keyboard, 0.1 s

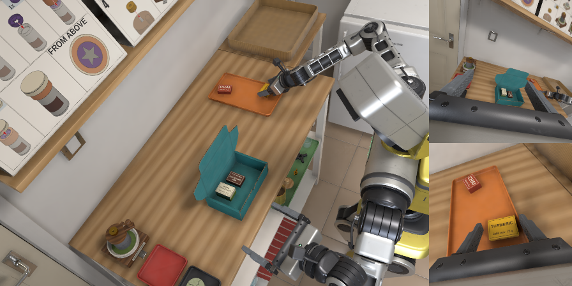R 33 1170 1151, -62 66 44, 58 0 82, 77. L -21 810 352, -73 23 64, 63 -16 76, 110. Base. Camera 1203, -13 79 60, 99 16 0

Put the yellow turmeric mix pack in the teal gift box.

-
